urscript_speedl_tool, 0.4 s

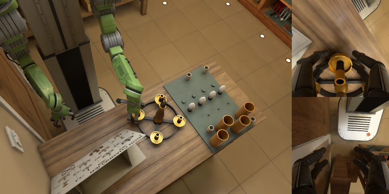R -387 1327 539, 0 100 0, 80 0 60, 70, tips 18 -43 147, 18 43 147, -18 43 147, -18 -43 147. L 34 1128 507, 6 100 -1, 18 0 98, 58, tips 18 37 146, 18 -37 147, -18 -37 147, -18 38 147. Base. Camera 2029, 7 88 48, 100 -8 0

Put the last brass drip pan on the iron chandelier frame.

speedl(in_tool([0.000, 0.000, 0.000, 0.00, 0.00, 0.00]), a=5) # right
rq_move(113) # right
set_thumb([0.000, 0.000, 0.000]) # right
set_index([0.000, 0.000, 0.000]) # right
set_middle([0.000, 0.000, 0.000]) # right
set_ring([0.000, 0.000, 0.000]) # right
speedl(in_tool([0.000, 0.000, 0.002, 0.00, 0.00, 0.00]), a=5) # left
rq_move(110) # left
set_thumb([0.000, 0.007, 0.000]) # left
set_index([0.000, -0.006, 0.000]) # left
set_middle([0.000, -0.029, 0.009]) # left
set_ring([0.000, 0.030, 0.007]) # left
set_base([0.000, 0.000, 0.000])
